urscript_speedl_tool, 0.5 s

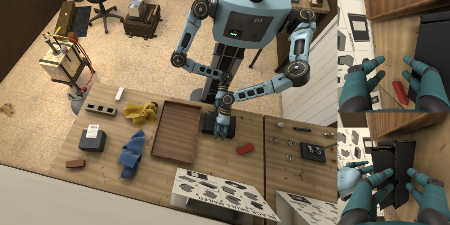R 295 990 506, -19 51 -84, 12 86 50, 27, tips 19 -8 128, 19 36 131, -19 36 131, -19 -7 129. L 276 972 356, -14 75 -64, 17 66 74, 38, tips 19 27 131, 19 -26 131, -19 -27 131, -19 27 131. Base. Camera 1054, -1 89 46, 100 1 0

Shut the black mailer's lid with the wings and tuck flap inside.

speedl(in_tool([0.000, 0.006, -0.007, 0.17, -0.01, 0.00]), a=5) # right
rq_move(190) # right
set_thumb([0.000, 0.000, 0.000]) # right
set_index([0.000, 0.000, 0.000]) # right
set_middle([0.000, 0.000, 0.000]) # right
set_ring([0.000, 0.000, 0.000]) # right
speedl(in_tool([0.001, 0.004, -0.017, 0.30, 0.00, 0.00]), a=5) # left
rq_move(163) # left
set_thumb([0.000, 0.000, 0.000]) # left
set_index([0.000, 0.000, 0.000]) # left
set_middle([0.000, 0.000, 0.000]) # left
set_ring([0.000, 0.000, 0.000]) # left
set_base([0.000, 0.000, 0.000])
